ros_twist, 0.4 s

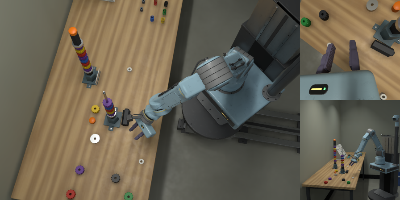R 602 -51 855, 74 -5 -67, -8 -100 -1, 34. Base. Camera 760 268 2211, -21 -27 -94, -80 60 1

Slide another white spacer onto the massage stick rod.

twist: {linear: {x: 0.046, y: 0.167, z: -0.163}, angular: {x: 0.00, y: 0.01, z: 0.31}}
gripper: {position: 0.034}
cmd_vel: {linear: {x: 0.000, y: 0.000}, angular: {z: 0.000}}
